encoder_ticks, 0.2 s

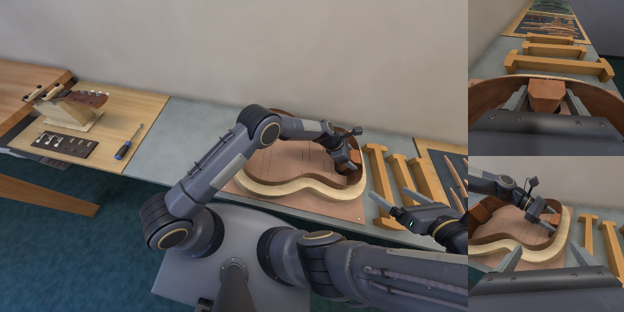R joints 62 -6 -13 126 56 64 47, 289 -416 1050, 77 28 -58, 34 -94 -1, 99. L joints -41 80 4 54 49 31 91, 472 -392 941, -1 -83 -56, -100 1 1, 77. Torso joints 537. Base. Head 13 60. Camera 37 13 1534, 49 12 -87, 23 -97 0
2756,1976,1901,3482,2685,2774,2587,99,1585,2962,2089,2659,2609,2403,3081,77,537,0,0,2048,2200,2731

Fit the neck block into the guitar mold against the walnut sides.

2755,1975,1903,3483,2685,2772,2589,59,1584,2962,2088,2659,2608,2403,3082,77,537,0,0,2048,2200,2731
